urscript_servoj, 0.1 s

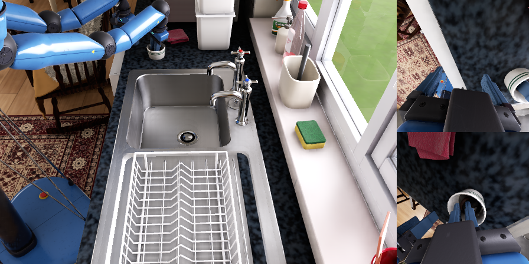R joints -8 60 39 18 -91 10, 751 -64 209, 7 34 -94, 0 -94 -34, 14. L joints -11 55 52 0 -106 25, 711 85 210, 0 0 -100, 25 -97 0, 94. Torso joints 635. Camera -98 -1121 1006, 52 48 -71, 68 -73 1
servoj([-0.1403, 1.0505, 0.6735, 0.3175, -1.5910, 0.1768]) # right
rq_move(218) # right
servoj([-0.1846, 0.9552, 0.9051, 0.0074, -1.8474, 0.4431]) # left
rq_move(0) # left
set_torso([0.635])

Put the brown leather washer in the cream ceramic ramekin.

servoj([-0.1404, 1.0511, 0.6622, 0.3171, -1.5803, 0.1740]) # right
rq_move(255) # right
